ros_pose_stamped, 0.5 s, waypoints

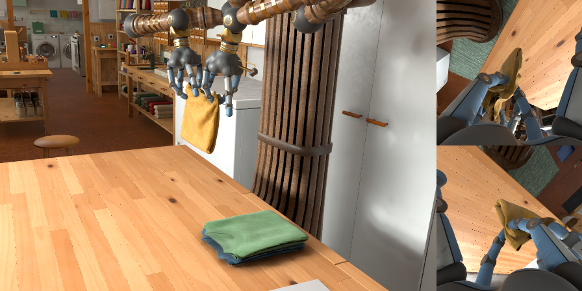R 469 32 1147, -3 24 -97, 27 94 22, 195, tips 0 -142 158, 12 -1 176, 0 120 173, -12 1 175. L 446 194 1157, 4 -28 -96, 29 92 -25, 195, tips 0 151 152, 13 -1 178, 0 -121 173, -10 1 176. Base. Camera 1271 1477 1440, -52 -80 -28, -84 54 3
right_pose: {position: {x: 0.4691, y: 0.0321, z: 1.1466}, orientation: {x: -0.131, y: -0.984, z: -0.116, w: 0.031}}
right_gripper: {position: 0.1954}
right_thumb: {thumb_x: 0.0000, thumb_y: -0.1418, thumb_z: 0.1580}
right_index: {index_x: 0.0117, index_y: -0.0009, index_z: 0.1762}
right_middle: {middle_x: 0.0000, middle_y: 0.1203, middle_z: 0.1734}
right_ring: {ring_x: -0.0116, ring_y: 0.0008, ring_z: 0.1751}
left_pose: {position: {x: 0.4458, y: 0.1939, z: 1.1574}, orientation: {x: 0.142, y: 0.980, z: -0.135, w: 0.042}}
left_gripper: {position: 0.1954}
left_thumb: {thumb_x: 0.0000, thumb_y: 0.1512, thumb_z: 0.1520}
left_index: {index_x: 0.0131, index_y: -0.0013, index_z: 0.1778}
left_middle: {middle_x: -0.0002, middle_y: -0.1206, middle_z: 0.1735}
left_ring: {ring_x: -0.0097, ring_y: 0.0010, ring_z: 0.1757}
base: {forward: 0.0000, left: 0.0000, turn_left: 0.000}

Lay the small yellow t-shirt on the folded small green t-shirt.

right_pose: {position: {x: 0.4691, y: 0.0320, z: 1.1467}, orientation: {x: -0.131, y: -0.984, z: -0.116, w: 0.031}}
right_thumb: {thumb_x: 0.0000, thumb_y: -0.1416, thumb_z: 0.1581}
right_index: {index_x: -0.0011, index_y: 0.0003, index_z: 0.1684}
right_ring: {ring_x: 0.0004, ring_y: -0.0004, ring_z: 0.1675}
left_pose: {position: {x: 0.4459, y: 0.1948, z: 1.1573}, orientation: {x: 0.134, y: 0.981, z: -0.134, w: 0.043}}
left_thumb: {thumb_x: 0.0000, thumb_y: 0.1511, thumb_z: 0.1521}
left_index: {index_x: -0.0004, index_y: 0.0004, index_z: 0.1697}
left_middle: {middle_x: -0.0002, middle_y: -0.1209, middle_z: 0.1733}
left_ring: {ring_x: 0.0028, ring_y: -0.0004, ring_z: 0.1680}
base: {forward: 0.0000, left: 0.0049, turn_left: 0.000}
